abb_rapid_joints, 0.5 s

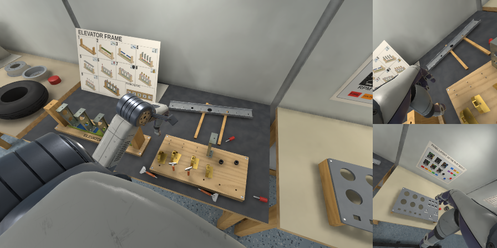R joints 117 89 -67 107 -86 102 -161, 392 -469 557, 0 0 -100, 100 0 0, 96, tips 15 -12 123, 21 106 124, 4 106 125, -13 107 122, -28 104 102. L joints -11 23 15 140 17 -95 20, 388 342 181, 0 1 -100, -96 -28 0, 39, tips 15 -9 124, 15 -84 125, 6 -44 74, -10 -40 66, -22 -39 59. Torso joints 855. Base. Camera 112 42 700, 51 34 -79, 56 -83 0
T_ROB_R: MoveAbsJ [117.4,89.0,-67.4,107.2,-86.3,102.5,-161.5], vmax, fine, tool0;
T_ROB_R: g_MoveTo 96.0;
T_ROB_R: Set_thumb [15.0,-12.0,123.1];
T_ROB_R: Set_index [21.1,105.6,124.2];
T_ROB_R: Set_middle [4.0,106.3,125.3];
T_ROB_R: Set_ring [-12.5,106.7,121.6];
T_ROB_R: Set_little [-28.1,104.4,102.2];
T_ROB_L: MoveAbsJ [-11.2,22.7,15.3,139.9,16.7,-95.4,19.9], vmax, fine, tool0;
T_ROB_L: g_MoveTo 39.5;
T_ROB_L: Set_thumb [15.1,-9.4,124.2];
T_ROB_L: Set_index [15.1,-84.0,125.5];
T_ROB_L: Set_middle [6.3,-43.8,74.2];
T_ROB_L: Set_ring [-9.8,-40.3,65.7];
T_ROB_L: Set_little [-21.6,-38.8,59.3];
Set_torso [855.2];
Set_base [0.0,0.0,0.0];

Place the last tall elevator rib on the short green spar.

T_ROB_R: MoveAbsJ [117.4,89.1,-67.4,107.2,-86.3,102.5,-161.5], vmax, fine, tool0;
T_ROB_L: MoveAbsJ [3.4,14.0,-10.8,135.1,-3.4,-102.8,28.6], vmax, fine, tool0;
T_ROB_L: g_MoveTo 39.9;
T_ROB_L: Set_thumb [15.2,-9.1,124.2];
T_ROB_L: Set_index [15.1,-83.9,125.5];
T_ROB_L: Set_middle [6.3,-43.8,74.3];
T_ROB_L: Set_ring [-9.8,-40.4,65.8];
T_ROB_L: Set_little [-21.4,-38.8,59.3];
Set_base [0.0,0.1,0.0];
